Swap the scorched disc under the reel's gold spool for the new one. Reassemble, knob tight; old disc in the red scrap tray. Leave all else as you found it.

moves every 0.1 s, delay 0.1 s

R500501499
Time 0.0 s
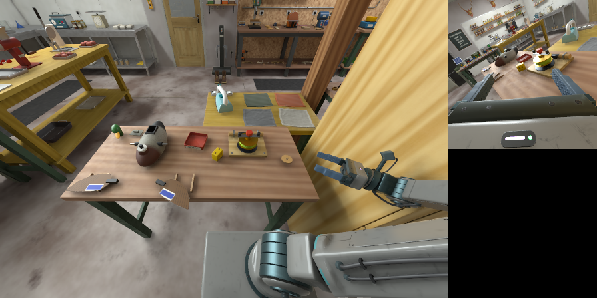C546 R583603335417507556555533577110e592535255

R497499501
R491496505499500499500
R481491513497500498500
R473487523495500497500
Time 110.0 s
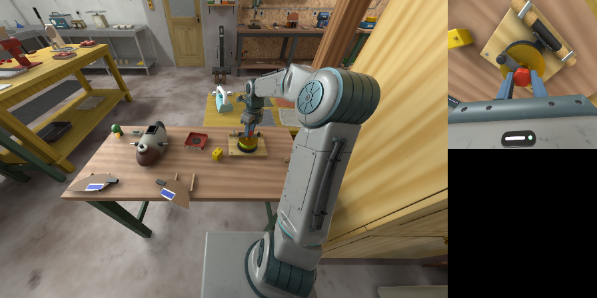C546 R532622392499600499573501568030e549533309

hold
hold
hold
R501501499500501499526
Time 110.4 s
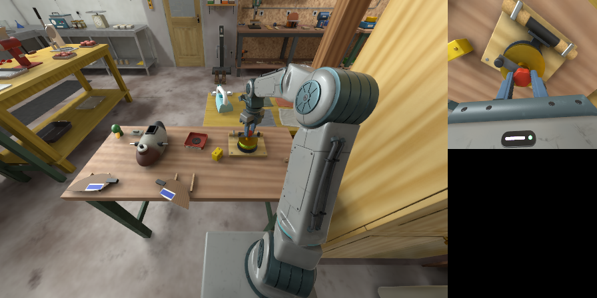C546 R532622392499600500579501562030e548532309

hold
hold
R501500498501501500500
R501494499
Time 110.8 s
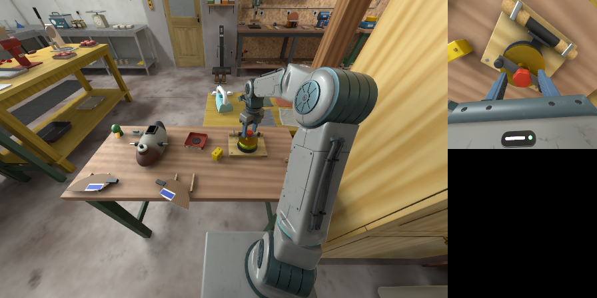C546 R532622392500600499579500561056e548532309

R501483499
R502472496500497500500
R502465489500492500500
R502466483500486500500
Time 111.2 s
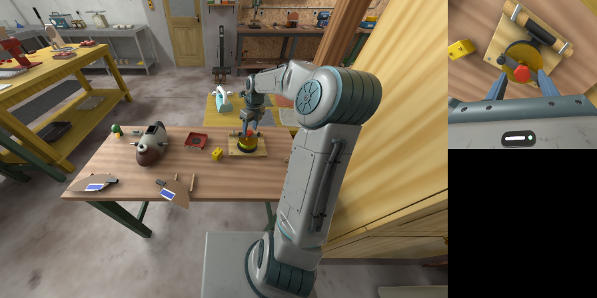C546 R532614391500600500578500563056e547530304

R501472479500482500500
R501479478500482500500
R502483480500483500500
R503488485500487500500
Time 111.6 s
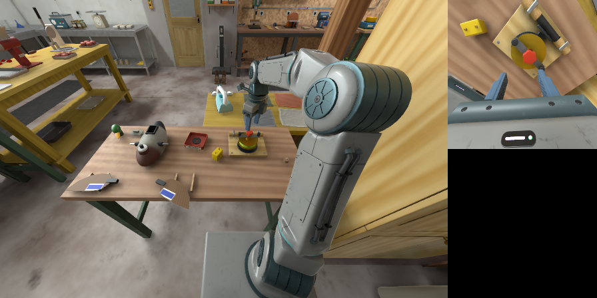C546 R532604384500600500563500577056e547527297

R504495493
R504500498499498501500
hold
hold
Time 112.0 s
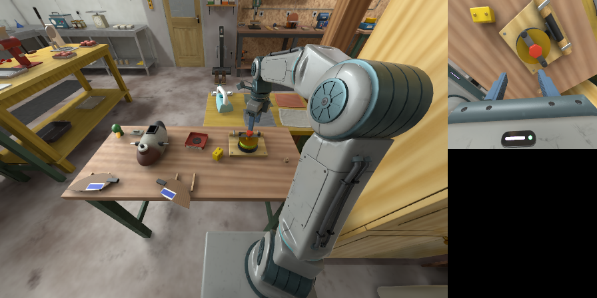C546 R534601381500600500553500585056e547525294

hold
R501501499
hold
hold
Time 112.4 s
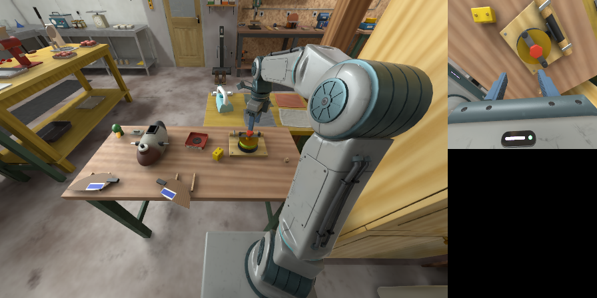C546 R534601381500600500554501584056e548525294

hold
hold
hold
hold
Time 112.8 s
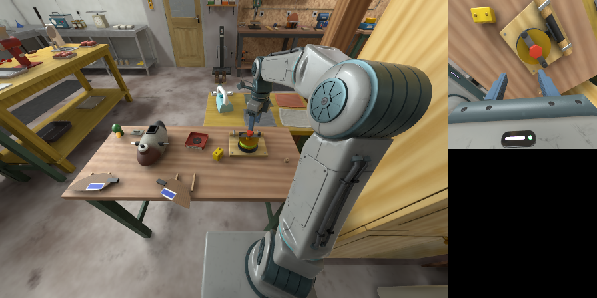C546 R534601381500600500554501584056e548525294

hold
hold
hold
hold
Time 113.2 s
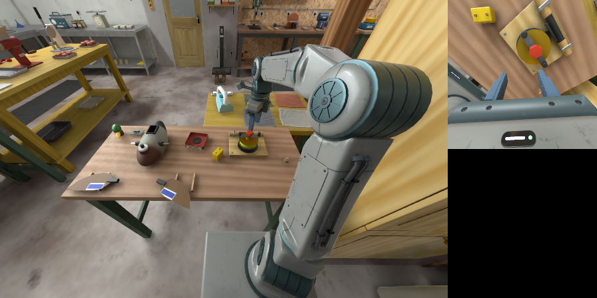C546 R534601381500600500554501584056e548525294

done
